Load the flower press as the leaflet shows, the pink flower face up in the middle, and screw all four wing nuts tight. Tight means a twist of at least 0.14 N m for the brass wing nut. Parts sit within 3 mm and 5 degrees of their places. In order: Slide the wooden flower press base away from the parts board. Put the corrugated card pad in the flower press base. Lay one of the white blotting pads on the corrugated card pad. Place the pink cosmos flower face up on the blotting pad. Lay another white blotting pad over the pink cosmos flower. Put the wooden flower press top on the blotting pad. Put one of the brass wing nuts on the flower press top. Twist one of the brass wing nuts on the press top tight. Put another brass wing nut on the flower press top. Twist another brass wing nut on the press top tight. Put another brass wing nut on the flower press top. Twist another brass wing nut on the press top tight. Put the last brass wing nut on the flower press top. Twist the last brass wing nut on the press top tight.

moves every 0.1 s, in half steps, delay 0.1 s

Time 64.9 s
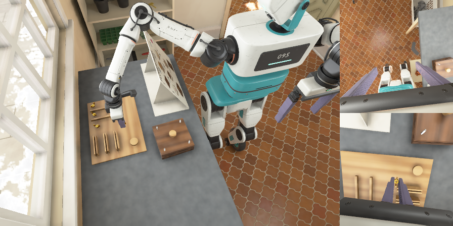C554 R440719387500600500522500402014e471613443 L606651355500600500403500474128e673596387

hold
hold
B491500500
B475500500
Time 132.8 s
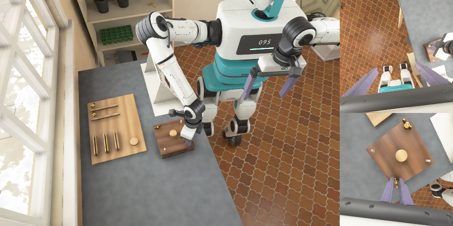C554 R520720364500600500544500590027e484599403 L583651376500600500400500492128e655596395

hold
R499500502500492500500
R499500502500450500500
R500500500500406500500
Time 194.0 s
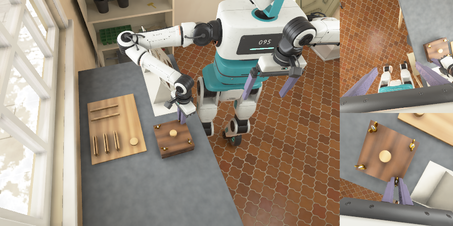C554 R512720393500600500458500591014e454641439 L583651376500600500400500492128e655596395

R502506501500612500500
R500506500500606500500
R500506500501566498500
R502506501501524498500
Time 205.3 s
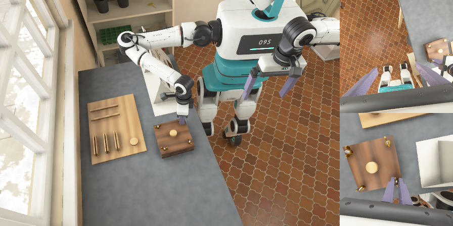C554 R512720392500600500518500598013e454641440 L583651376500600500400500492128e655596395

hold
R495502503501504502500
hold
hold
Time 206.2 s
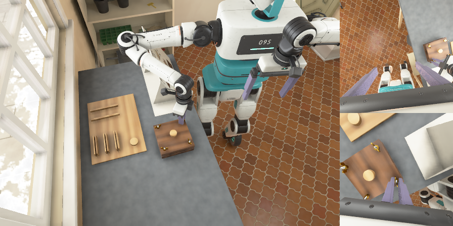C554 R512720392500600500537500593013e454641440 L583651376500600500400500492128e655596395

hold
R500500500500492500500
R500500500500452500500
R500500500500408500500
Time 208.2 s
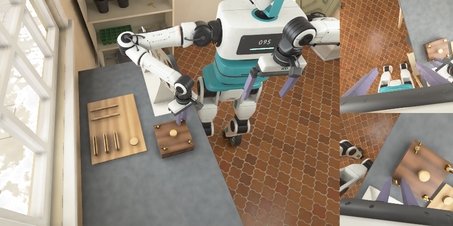C554 R511720393499600500422499438019e454641440 L583651376500600500400500492128e655596395

hold
R500500500501508498500
R500502500500550500500
R500502500500592500500
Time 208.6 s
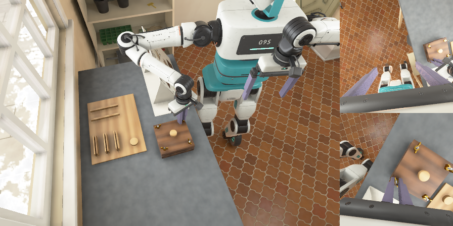C554 R512720393500600500420500440013e454641440 L583651376500600500400500492128e655596395

R500502500500612500500
R500502500500616500500
R498502499500614500500
R498502499499614502500
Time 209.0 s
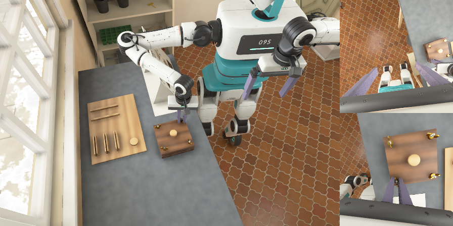C554 R512720393500600500401500513013e454641440 L583651376500600500400500492128e655596395

R498502499499616502500
R498502499500616500500
R498502499500616500500
R498502499499616502500
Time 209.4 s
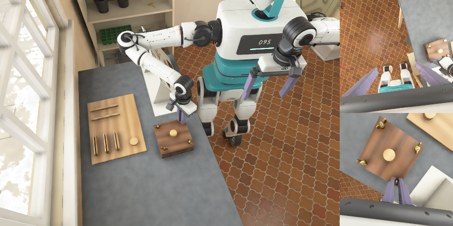C554 R512720393500600500446500584013e454641440 L583651376500600500400500492128e655596395

R498502499499616502500
R498502501500606500500
R498502501500566500500
R498502501502524501500
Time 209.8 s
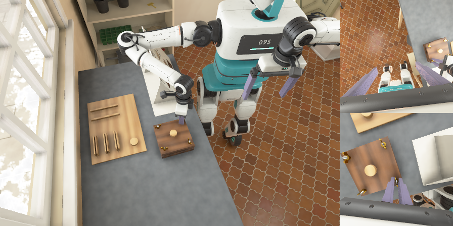C554 R512720392500600500527500596013e454641440 L583651376500600500400500492128e655596395

hold
hold
R498502501499500502527
hold
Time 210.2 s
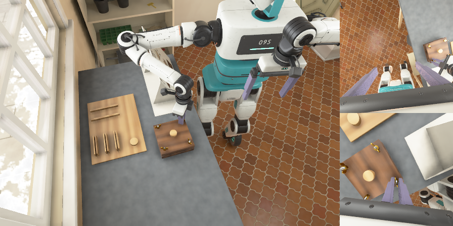C554 R512720392500600500538500593013e454641440 L583651376500600500400500492128e655596395

hold
R498502501502498501500
hold
hold
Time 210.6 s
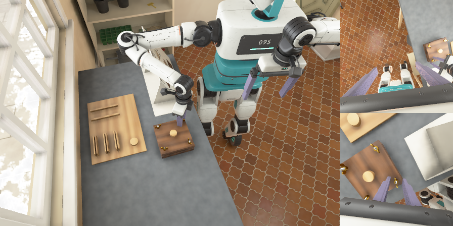C554 R511720393500600500538500593040e454641440 L583651376500600500400500492128e655596395

R500500500500492500500
R500500500500452500500
R500500500500408500500
R500498500500388500500
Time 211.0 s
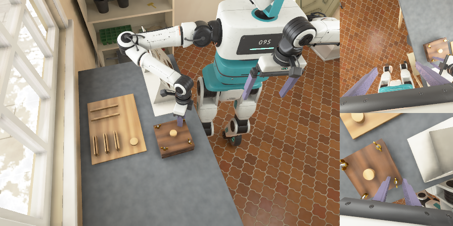C554 R511720393500600500523500597040e454641440 L583651376500600500400500492128e655596395

R500500500500384500500
R500500500500384500500
R500500500500386500500
R500500500500386500500
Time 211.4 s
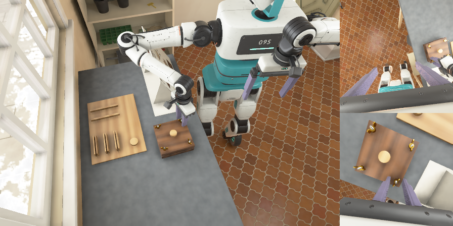C554 R511720393500600500441500581040e454641440 L583651376500600500400500492128e655596395

R500500500500384500500
R500500500501384498500
R500500500501386498500
R500500500500386500500
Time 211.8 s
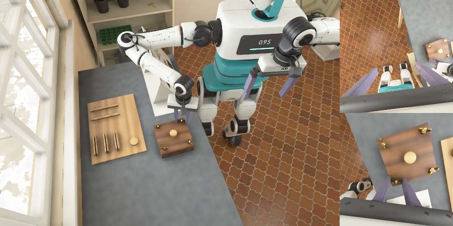C554 R511720393500600500400500507040e454641440 L583651376500600500400500492128e655596395

R500500500500392500500
R500500500500432500500
R500500500500478500460
R500500500500498500500
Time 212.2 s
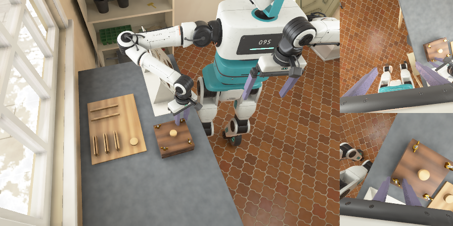C554 R511720393500600500421500439040e454641440 L583651376500600500400500492128e655596395

hold
hold
hold
hold
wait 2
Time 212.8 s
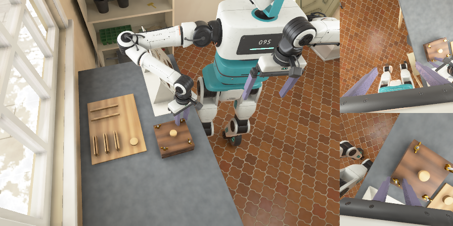C554 R511720393500600500421500438034e454641440 L583651376500600500400500492128e655596395

hold
hold
R500500500500508500500
R500502500500548500500
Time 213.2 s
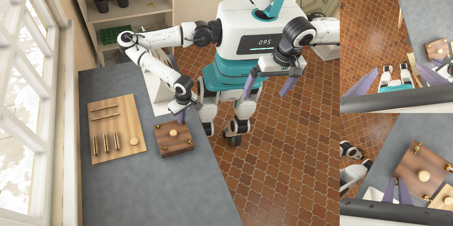C554 R512720393500600500421500439013e454641440 L583651376500600500400500492128e655596395

R500502500500592500500
R500502500500610500500
R500502500500614500500
R500502500500616500500
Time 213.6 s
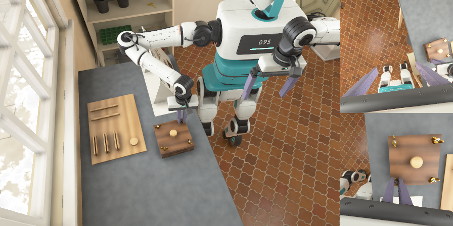C554 R512720393500600500400500501013e454641440 L583651376500600500400500492128e655596395

R500502500500616500500
R500502500500616500500
R500502500500616500500
R500504500500614500500
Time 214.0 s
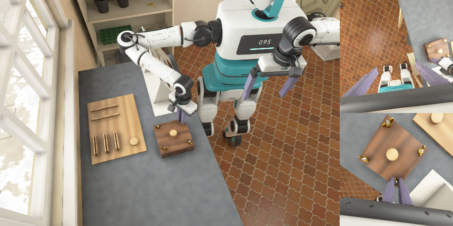C554 R512720393500600500437500578013e454641440 L583651376500600500400500492128e655596395

R498504499500614500500
R498504499500616500500
R498504499500608500500
R500504500500568500500
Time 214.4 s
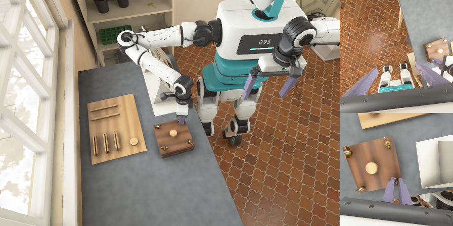C554 R512720393500600500518500598013e454641440 L583651376500600500400500492128e655596395

hold
hold
hold
R498502499500500500527
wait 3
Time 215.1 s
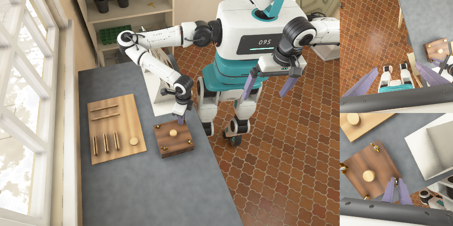C554 R512720393500600500538500593013e454641440 L583651376500600500400500492128e655596395

R500502500
hold
R501500502500474500500
R500500500500426500500
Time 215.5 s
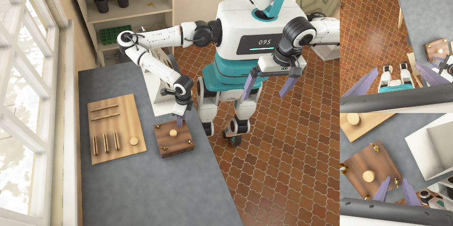C554 R511721392500600500537500593040e454641440 L583651376500600500400500492128e655596395

R500498500500396500500
R500498500500386500500
R500500500500384500500
R500500500500384500500
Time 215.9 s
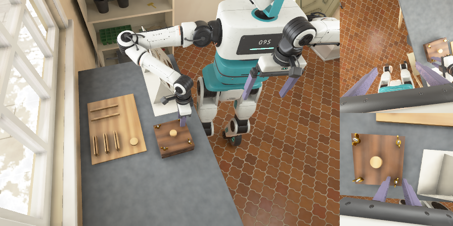C554 R511720393500600500470500595040e454641440 L583651376500600500400500492128e655596395

R500500500500386500500
R500500500500386500500
R500500500500384500500
R500500500500384500500
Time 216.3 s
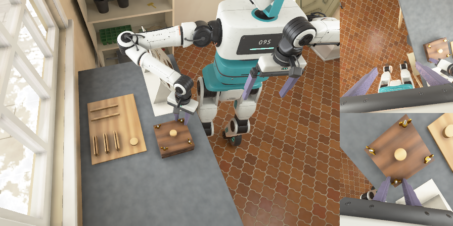C554 R511720393500600500408500539040e454641440 L583651376500600500400500492128e655596395

R500500500500386500500
R500500500500386500500
R500500500500410500500
R501500498500456500500
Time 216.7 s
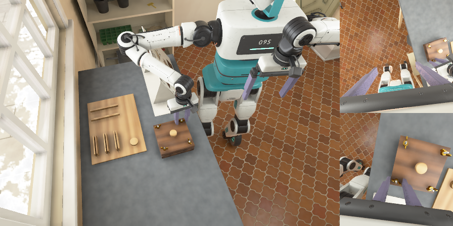C554 R511720393500600500411500454040e454641440 L583651376500600500400500492128e655596395

R501500498500490500460
R500500500
hold
hold
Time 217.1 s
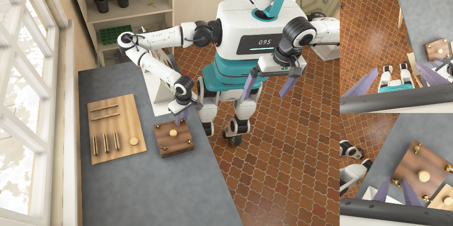C554 R511720393500600500421500438040e454642440 L583651376500600500400500492128e655596395

hold
hold
R500500500500526500500
R500502500500572500500
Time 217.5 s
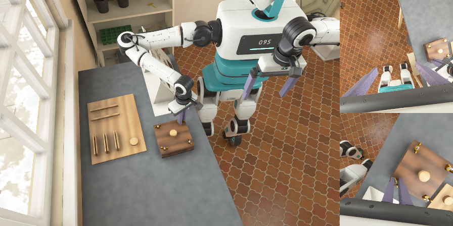C554 R512720393500600500421500438013e454641440 L583651376500600500400500492128e655596395

R500502500500604500500
R500502500500614500500
R500502500500616500500
R500502500500616500500
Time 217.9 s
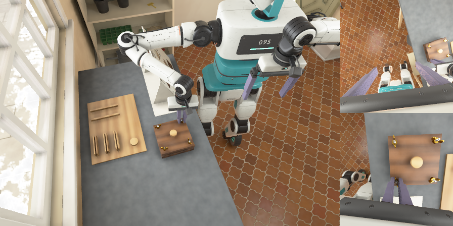C554 R512720393500600500400500502013e454641440 L583651376500600500400500492128e655596395

R498502499499614502500
R498502499499614502500
R498502499500616500500
R498502499500616500500
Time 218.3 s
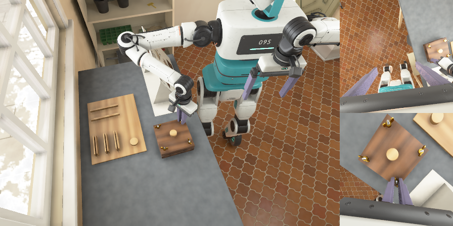C554 R512720393500600500437500577013e454641440 L583651376500600500400500492128e655596395

R498502499499616502500
R498502499499616502500
R498502499500588500500
R498502499500542500500
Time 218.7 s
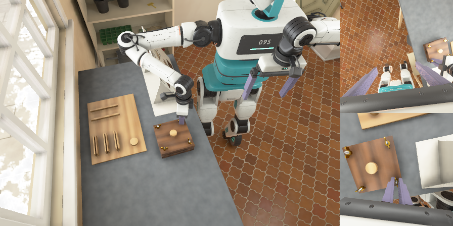C554 R512720393500600500519500598013e454641440 L583651376500600500400500492128e655596395

hold
hold
R498502501500500500527
hold
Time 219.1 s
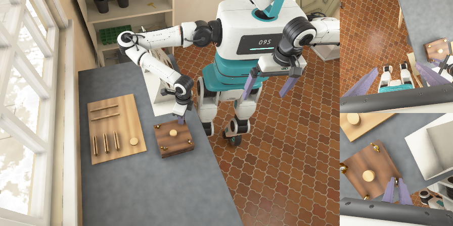C554 R512720393500600500537500593013e454641440 L583651376500600500400500492128e655596395

hold
hold
hold
hold
